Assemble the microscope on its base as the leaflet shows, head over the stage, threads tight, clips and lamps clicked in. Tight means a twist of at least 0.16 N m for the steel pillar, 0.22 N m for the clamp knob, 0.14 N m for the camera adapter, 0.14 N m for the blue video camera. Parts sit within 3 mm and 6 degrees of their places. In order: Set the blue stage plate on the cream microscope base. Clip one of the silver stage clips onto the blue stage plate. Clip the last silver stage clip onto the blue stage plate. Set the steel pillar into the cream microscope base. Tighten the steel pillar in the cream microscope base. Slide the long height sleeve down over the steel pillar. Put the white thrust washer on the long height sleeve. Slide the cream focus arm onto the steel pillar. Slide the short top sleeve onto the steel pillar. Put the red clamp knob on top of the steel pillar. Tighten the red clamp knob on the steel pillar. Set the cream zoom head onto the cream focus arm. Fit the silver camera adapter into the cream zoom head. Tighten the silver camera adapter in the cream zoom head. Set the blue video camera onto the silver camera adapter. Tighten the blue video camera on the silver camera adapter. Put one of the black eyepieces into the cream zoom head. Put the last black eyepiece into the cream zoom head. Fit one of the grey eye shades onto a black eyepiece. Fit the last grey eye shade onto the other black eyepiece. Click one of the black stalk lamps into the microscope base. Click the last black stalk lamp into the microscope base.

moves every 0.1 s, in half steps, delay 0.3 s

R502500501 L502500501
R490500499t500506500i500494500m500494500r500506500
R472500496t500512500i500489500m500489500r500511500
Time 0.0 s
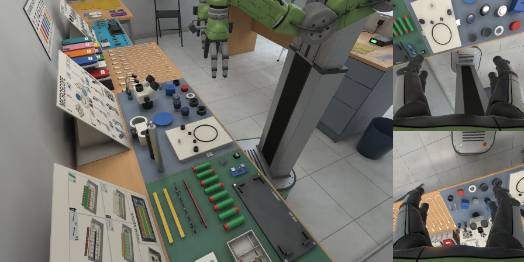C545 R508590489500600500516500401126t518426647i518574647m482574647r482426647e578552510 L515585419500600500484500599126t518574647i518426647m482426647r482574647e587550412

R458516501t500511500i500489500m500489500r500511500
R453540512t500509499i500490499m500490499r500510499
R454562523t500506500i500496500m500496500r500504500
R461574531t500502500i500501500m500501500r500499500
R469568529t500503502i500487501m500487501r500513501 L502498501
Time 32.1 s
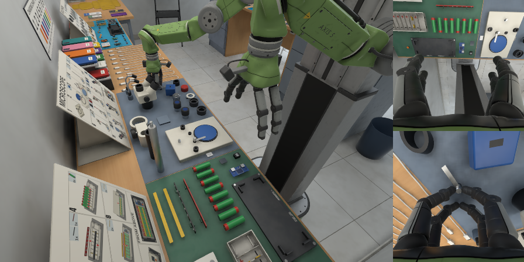C545 R445648485500600500493500400010t519488647i518514647m482508647r482494647e515559463 L532580345500600500457500590126t518574647i518426647m482426647r482574647e603545358

Rm500464474
Rm500464474
hold
hold
hold
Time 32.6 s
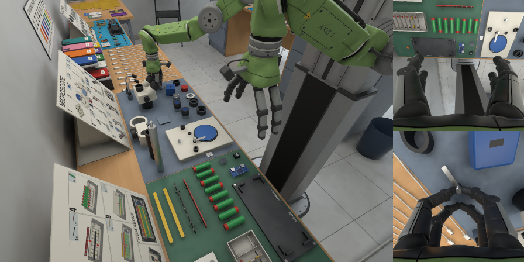C545 R445648485500600500493500400005t519490646i518511646m482506645r482497646e515559463 L532580345500600500457500590126t518574647i518426647m482426647r482574647e603545358

hold
hold
R502496497
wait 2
R501480498
R504460498
R516440500
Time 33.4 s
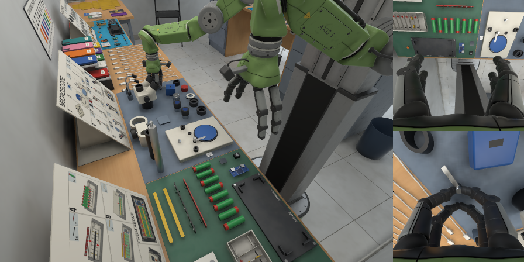C545 R445648485500600500493500400005t519490646i518511646m482506645r482497646e515559463 L532580345500600500457500590126t518574647i518426647m482426647r482574647e603545358

R536434499
R556434480
R571440457
R574458433
R570474416
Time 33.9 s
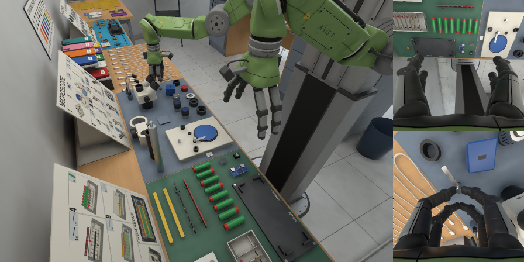C545 R450636484499600500493500400005t519491646i518512646m482506645r482497646e521562461 L532580345500600500457500590126t518574647i518426647m482426647r482574647e603545358

R563488405
R557496399
R553504397e558506474
R549508396e549504481
R545510396e542506486
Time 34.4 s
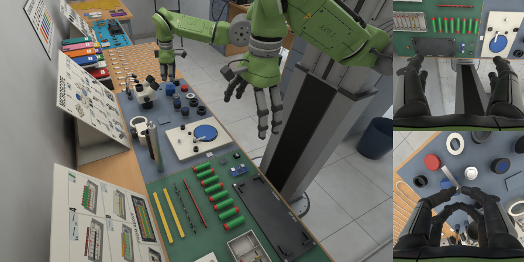C545 R467627464499600500493500400005t519491646i518512646m482506645r482497646e542568452 L532580345500600500457500590126t518574647i518426647m482426647r482574647e603545358

R544514393e534508490
R540514391e524506491
R536516391
R533516391
R530516392
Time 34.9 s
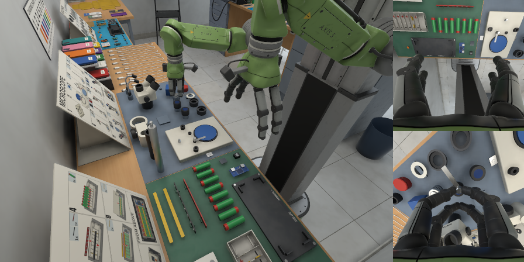C545 R479630436500600501493501400005t519491646i518512646m482506645r482497646e555569447 L532580345500600500457500590126t518574647i518426647m482426647r482574647e603545358

R528518393
R524518395
R519516411
R513514433
R507518462
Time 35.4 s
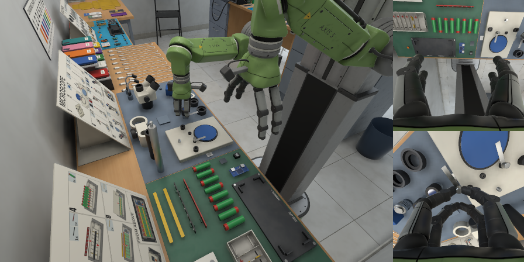C545 R487634408500600501493501400005t519491646i518512646m482506645r482497646e555571444 L532580345500600500457500590126t518574647i518426647m482426647r482574647e603545358

R505522484
R502514497
R502506501
hold
hold
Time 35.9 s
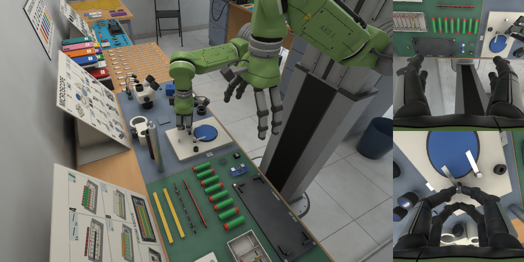C545 R489639395500600501493501400005t519491646i518512646m482506645r482497646e552571439 L532580345500600500457500590126t518574647i518426647m482426647r482574647e603545358

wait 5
R501500503
hold
hold
hold
R502502501499504502500
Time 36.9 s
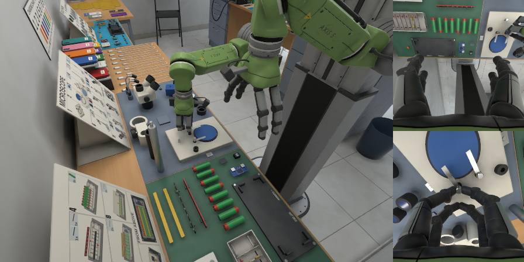C545 R488640396500600500493500400005t519491646i518512646m482506645r482497646e552572439 L532580345500600500457500590126t518574647i518426647m482426647r482574647e603545358

R501506503499508502500
R501508503499508502500
R501508503499506502500
R501508503499504502500
R502508501
R502510501
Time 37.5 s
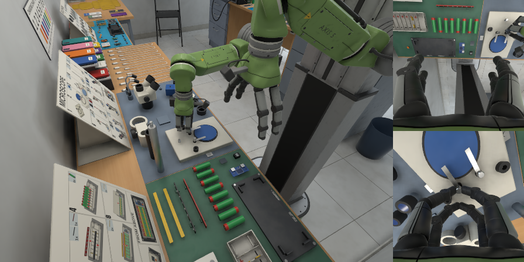C545 R488641396499600499488499401005t519491646i518512646m482506645r482497646e552572440 L532580345500600500457500590126t518574647i518426647m482426647r482574647e603545358

R502510501
R502506501
hold
hold
R502506501
